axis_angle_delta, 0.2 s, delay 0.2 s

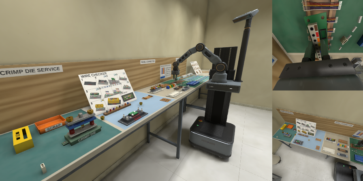R 95 -502 73, 0 -1 -100, -14 99 -1, 19. Base. Camera 1727 174 366, -74 -63 -26, -64 77 -3

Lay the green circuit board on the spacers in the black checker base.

position: 3.3 7.0 3.8; rotation: 0.50 0.30 0.81 1.2; gripper: 0.0
base: 0.0 0.0 0.0
